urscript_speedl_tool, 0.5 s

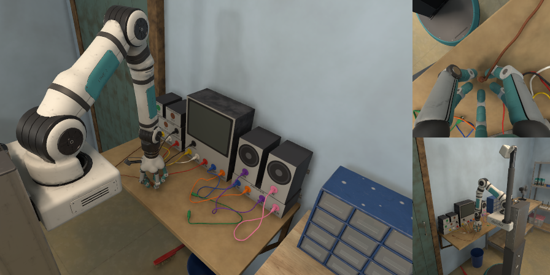R -177 818 868, 0 100 0, 68 0 73, 36, tips 0 -26 147, 24 -8 146, 15 21 146, -15 21 146, -24 -8 146. Base. Camera 853, 4 55 83, 100 -7 0

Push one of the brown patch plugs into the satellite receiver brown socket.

speedl(in_tool([0.000, -0.002, -0.098, 0.00, 0.00, 0.00]), a=5)
rq_move(197)
set_thumb([0.000, 0.000, 0.000])
set_index([0.000, 0.000, 0.000])
set_middle([0.000, 0.000, 0.000])
set_ring([0.000, 0.000, 0.000])
set_little([0.000, 0.000, 0.000])
set_base([0.000, 0.000, 0.000])
